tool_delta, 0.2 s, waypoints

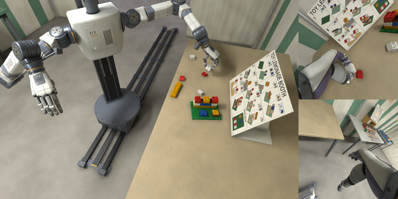R -409 565 485, 0 100 0, 44 0 -90, 96, tips 15 -12 123, 21 106 124, 4 106 125, -13 107 122, -28 104 102. L 365 757 922, 0 100 0, -88 0 47, 26, tips 15 -26 124, 23 -66 125, 6 -66 125, -10 -42 56, -22 -41 51. Base. Camera 838, -3 76 65, 100 3 0

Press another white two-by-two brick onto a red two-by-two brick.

L540482494501500521486t503473491i498515496m500514495r500500500l501500500 B500500500
